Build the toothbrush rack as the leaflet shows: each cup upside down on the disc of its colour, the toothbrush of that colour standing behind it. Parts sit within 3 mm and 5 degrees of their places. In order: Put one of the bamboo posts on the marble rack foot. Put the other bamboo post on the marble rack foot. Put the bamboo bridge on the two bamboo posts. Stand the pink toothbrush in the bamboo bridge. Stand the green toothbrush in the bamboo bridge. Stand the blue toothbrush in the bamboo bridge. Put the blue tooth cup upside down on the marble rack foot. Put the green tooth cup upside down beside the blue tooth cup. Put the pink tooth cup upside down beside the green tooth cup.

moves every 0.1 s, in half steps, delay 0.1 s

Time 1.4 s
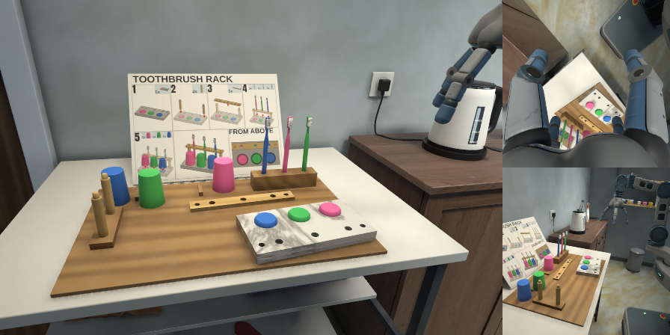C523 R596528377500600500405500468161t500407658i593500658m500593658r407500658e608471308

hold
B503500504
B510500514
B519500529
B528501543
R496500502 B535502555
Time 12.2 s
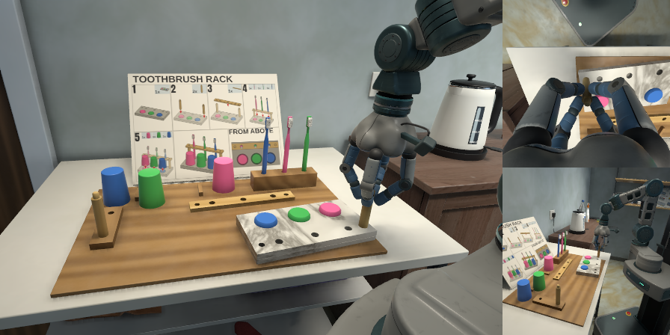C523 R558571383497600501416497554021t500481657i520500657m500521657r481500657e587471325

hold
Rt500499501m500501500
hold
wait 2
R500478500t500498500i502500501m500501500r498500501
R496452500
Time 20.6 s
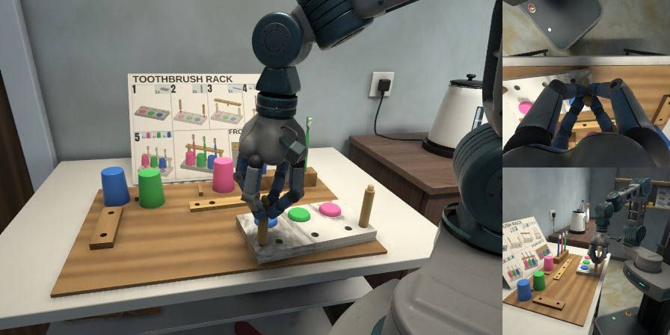C523 R507570366495600499416496554012t500487657i516500657m500517657r486500656e568472340

R502510499t501514492i475501485m503475485r520501488
Rt501514492i474501485m503475485r520501488
R500500500t501514492m503475485r520501488
Rt501514492i474501484m504475485r520501488
Rt501511495i480501489m503481490r515501492
Rt500504499i493500497m501493497r505500498
Rt500499500i501500500m500501500r499500500
Rt500497500i503500500m500503500r497500500
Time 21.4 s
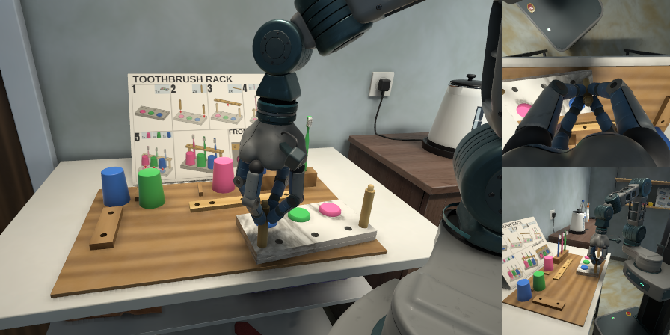C523 R507571366495600499416496554014t500486658i518500658m500519658r485500657e568472340

Rt500495499i505500499m500505499r495500499
Rt500490500i508500499m500507499r491500500
Rt500492500i505500500m500505500r493500501
Rm500502500r496500501
Rt500499500m500499500
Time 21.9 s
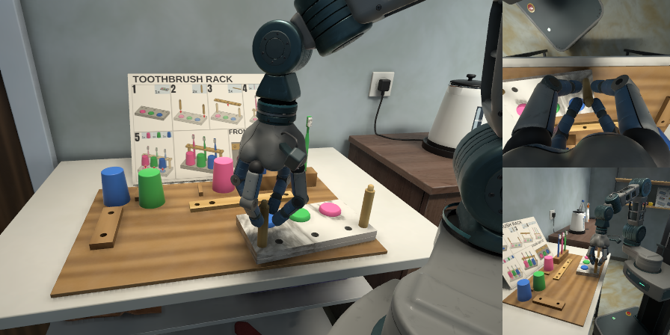C523 R507571366495600499416496554030t500476657i525500658m500525657r476500657e568472340

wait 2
R500476500t500488500i512500500m500512500r487500500
R498450505500506500500t500482500i518500500m500519500r481500500
R492438527499526498500
R482444555497552499500t500492500m500509500
R475480580496574497500
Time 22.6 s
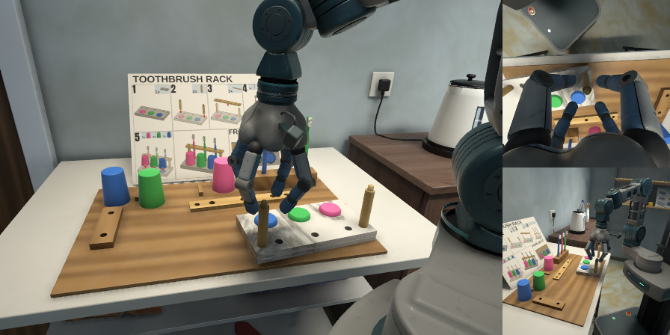C523 R506560370495600499423497564063t500459657i541500658m500541657r459500657e569472341

R472518595497588495500e437520548
R470538600497594495500e434528559
R471540602500594496500e436528562
R471542602501594497500e440530565
R471550598501590497500e442536566
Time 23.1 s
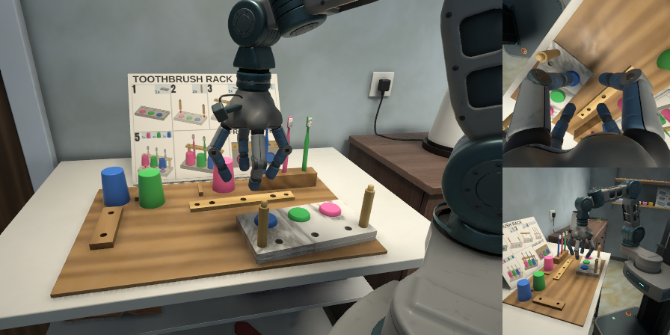C523 R498566395499600499495501600066t500457657i543500658m500542657r457500657e551478356

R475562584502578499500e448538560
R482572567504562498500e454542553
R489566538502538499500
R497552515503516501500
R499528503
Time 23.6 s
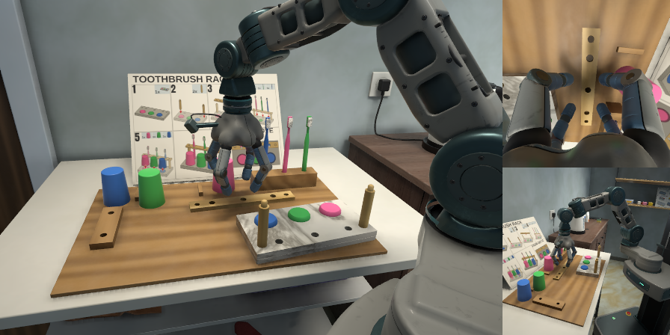C523 R493582412501600499548501588066t500457657i543500658m500542657r457500657e541488368

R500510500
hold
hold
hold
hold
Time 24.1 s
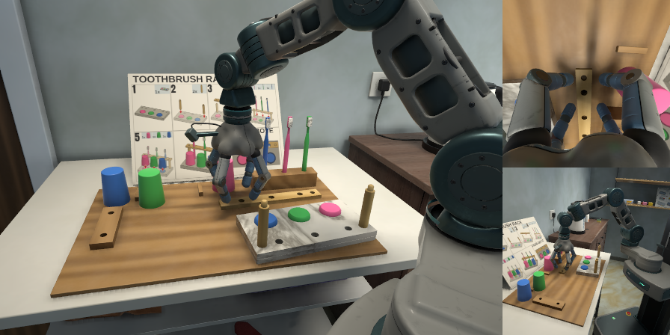C523 R493584412500600500549500587066t500457657i543500658m500542657r457500657e541488368

hold
hold
R502490499500482500500
R504478500500462500500
R504468500500440500500
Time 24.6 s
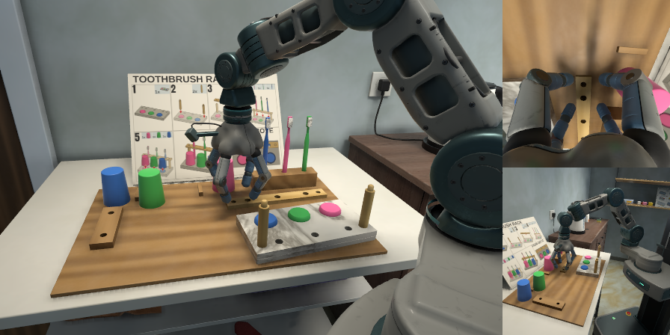C523 R493583412500600500541500591066t500457657i543500658m500542657r457500657e542487368

R505464502500426500500
R505462502500418500500
R507462501500414500500
R504466500499414498500
R504470500499414498500e507502496
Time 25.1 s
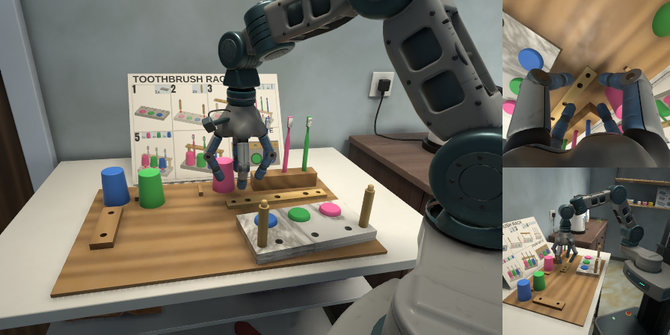C523 R495574413499600500478499598066t500457657i543500658m500542657r457500657e544484366

R505476502500414500500
R509480500500414500500
R506486499500412500500
R504492500499412498500
R505498502500414500500
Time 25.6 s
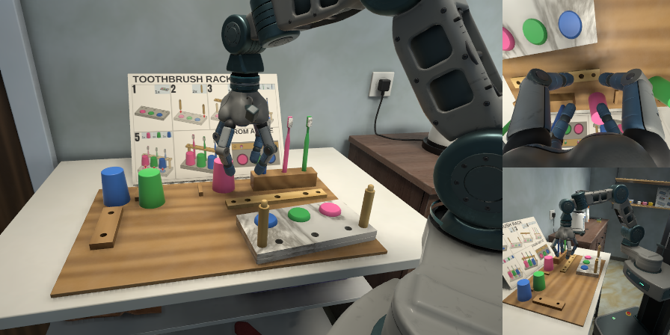C523 R496568413500600500410500544066t500457657i543500658m500542657r457500657e547483364

R505506502500414500500
R507518501502414499500
R507528501502414499500e499512503
R507536501500414500500
R507538501500414500500
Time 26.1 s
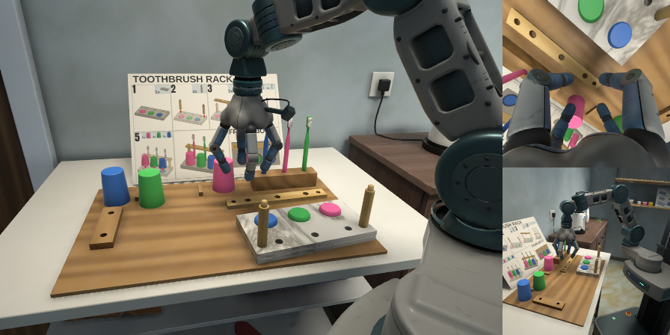C523 R498572413500600500406500465066t500457657i543500658m500542657r457500657e547485365

R504542500500418500500
R504542500500424500500
R504538500500444500500
R503530501500464500500
R502518499502482499500
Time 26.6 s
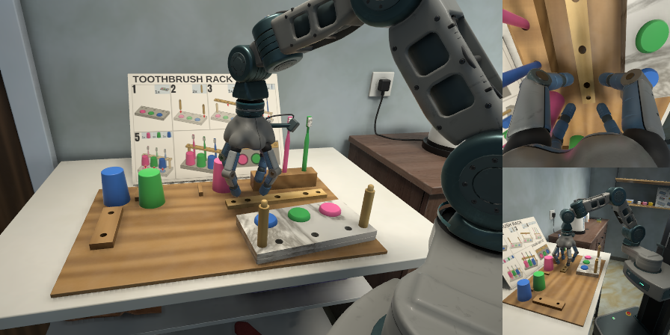C523 R500583413500600499447500415066t500457657i543500658m500542657r457500657e545487367

hold
hold
hold
R511500503
R523500504
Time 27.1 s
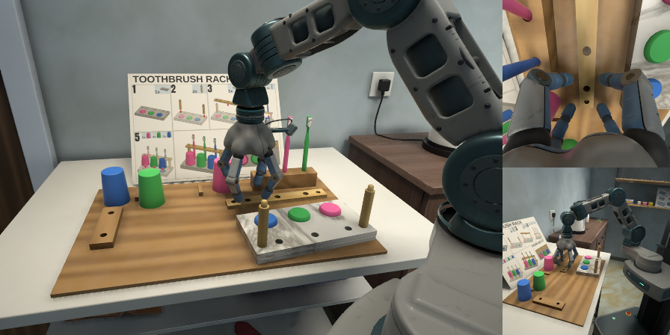C523 R500584413500600500451500413066t500457657i543500658m500542657r457500657e546487367

R520500503
hold
hold
R503512501498500501500
R507524501
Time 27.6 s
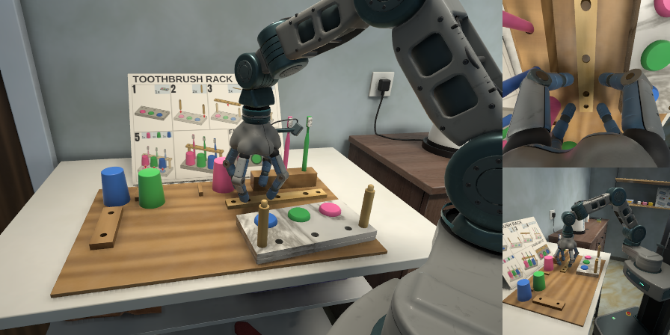C523 R503584414500600500451500413066t500457657i543500658m500542657r457500657e547487367

R507528501e504514503
R503522501
R500512500
hold
hold
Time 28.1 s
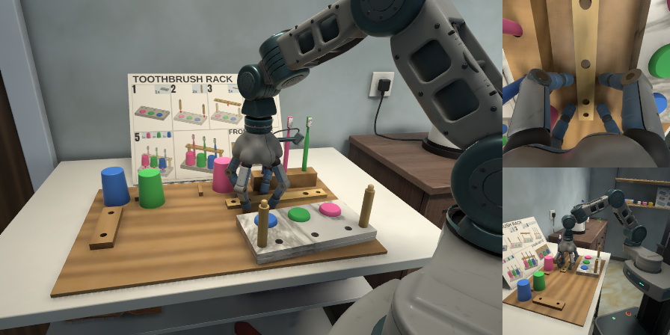C523 R504590414500600499451500413066t500457657i543500658m500542657r457500657e547489368

hold
R496502500t500505500i495500500m500495500r505500500
R493502499
R493500499t500505500i495500500m500495500
R497500499t500505500i495500500m500495500r505500500
